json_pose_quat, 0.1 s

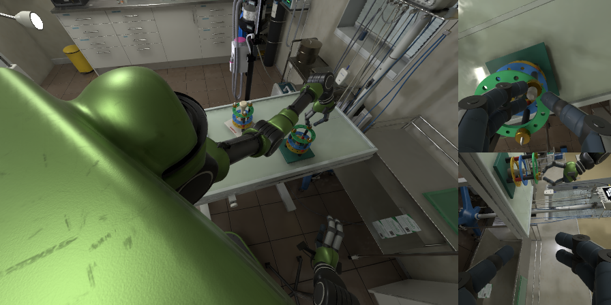R 408 -72 197, 90 40 -17, 16 7 99, 49, tips 0 -34 145, 12 33 146, -12 33 146. L 776 258 188, -3 3 -100, 69 -73 -4, 16, tips 0 17 145, 12 -16 147, -12 -16 146. Base. Head 52 57. Camera 77 56 812, 34 43 -84, 79 -62 0
{"right": {"position": [0.408, -0.072, 0.197], "rotation": [0.348, 0.417, 0.641, 0.542], "gripper": 0.049, "thumb": [0.000, -0.034, 0.145], "index": [0.012, 0.033, 0.146], "middle": [-0.012, 0.033, 0.146]}, "left": {"position": [0.776, 0.258, 0.188], "rotation": [0.019, -0.929, -0.369, 0.007], "gripper": 0.016, "thumb": [0.000, 0.017, 0.145], "index": [0.012, -0.016, 0.147], "middle": [-0.012, -0.016, 0.146]}, "base": [0.000, 0.000, 0.000], "head": [0.907, 0.987]}

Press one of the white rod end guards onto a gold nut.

{"left": {"position": [0.776, 0.258, 0.180], "rotation": [0.016, -0.929, -0.369, 0.006], "thumb": [0.000, 0.017, 0.146], "index": [0.012, -0.017, 0.147]}}
